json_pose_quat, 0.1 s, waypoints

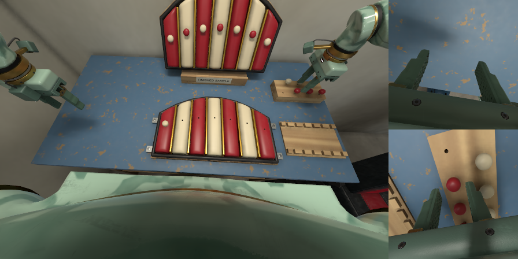R 545 -406 79, 0 1 -100, 100 -1 0, 36. L 376 419 126, 0 0 -100, 0 -100 0, 68. Base. Head 3 66. Camera 156 3 470, 41 2 -91, 5 -100 0
{"right": {"position": [0.545, -0.406, 0.079], "rotation": [0.003, -0.711, -0.704, -0.001], "gripper": 0.036}, "left": {"position": [0.376, 0.419, 0.126], "rotation": [0.000, 1.000, -0.002, 0.002], "gripper": 0.068}, "base": [0.000, 0.000, 0.000], "head": [0.052, 1.150]}

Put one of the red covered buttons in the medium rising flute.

{"right": {"position": [0.546, -0.408, 0.075], "rotation": [-0.004, -0.710, -0.704, -0.002]}, "left": {"position": [0.376, 0.419, 0.125], "rotation": [-0.001, 1.000, -0.004, -0.001]}, "head": [0.060, 1.146]}
